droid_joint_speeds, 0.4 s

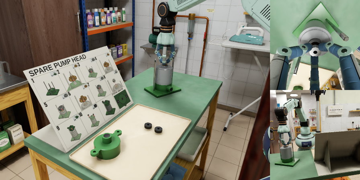R joints 19 39 67 3 66 169, 568 -202 968, -1 0 -100, -99 17 1, 19, tips 0 -15 145, 14 8 145, -18 9 147. Torso joints 258. Base. Camera 147 805 1296, 46 -78 -42, -86 -51 1

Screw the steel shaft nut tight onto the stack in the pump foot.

[0.00, 0.00, -0.01, 0.01, 0.00, -0.19, 0.83, -0.003, -0.037, 0.014, 0.050, 0.018, 0.021, -0.050, 0.025, 0.020, 0.000, 0.000, 0.000, 0.000]
